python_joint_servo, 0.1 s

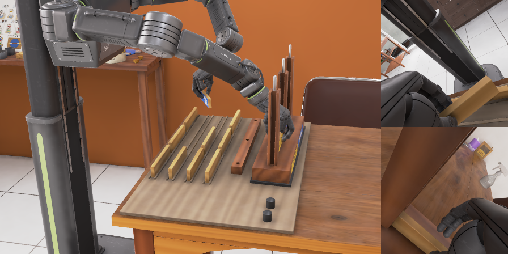R joints 91 16 -123 75 55 -45 85, 636 -64 873, 0 -1 -100, 100 1 0, 27, tips 12 19 105, 20 58 105, 6 58 105, -8 35 50, -19 34 45. L joints 97 51 -125 112 121 -65 -108, 349 190 892, 4 0 -100, 87 49 4, 6, tips 13 -28 104, 20 -47 106, 5 -47 105, -8 -35 48, -18 -34 43. Torso joints 751. Base. Camera 828 -1475 1479, -28 88 -38, 96 29 -3
right.servo_j([1.582, 0.276, -2.146, 1.310, 0.962, -0.793, 1.476])
right.gripper.move(0.027)
right.move_thumb(0.012, 0.019, 0.105)
right.move_index(0.020, 0.058, 0.105)
right.move_middle(0.006, 0.058, 0.105)
right.move_ring(-0.008, 0.035, 0.050)
right.move_little(-0.019, 0.034, 0.045)
left.servo_j([1.689, 0.888, -2.183, 1.953, 2.115, -1.133, -1.880])
left.gripper.move(0.006)
left.move_thumb(0.013, -0.028, 0.104)
left.move_index(0.020, -0.047, 0.106)
left.move_middle(0.005, -0.047, 0.105)
left.move_ring(-0.008, -0.035, 0.048)
left.move_little(-0.018, -0.034, 0.043)
torso.move(0.751)
base.move(0.000, 0.000, 0.000)

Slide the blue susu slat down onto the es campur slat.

right.servo_j([1.647, 0.378, -2.154, 1.499, 0.908, -0.738, 1.408])
right.gripper.move(0.031)
right.move_thumb(0.012, 0.017, 0.105)
right.move_index(0.020, 0.060, 0.105)
right.move_middle(0.006, 0.061, 0.105)
right.move_ring(-0.008, 0.034, 0.052)
right.move_little(-0.018, 0.033, 0.047)
left.servo_j([1.727, 0.956, -2.163, 1.990, 2.136, -1.048, -1.715])
left.gripper.move(0.000)
left.move_thumb(0.015, -0.046, 0.098)
left.move_index(0.018, -0.038, 0.102)
left.move_middle(0.005, -0.040, 0.102)
left.move_ring(-0.008, -0.035, 0.047)
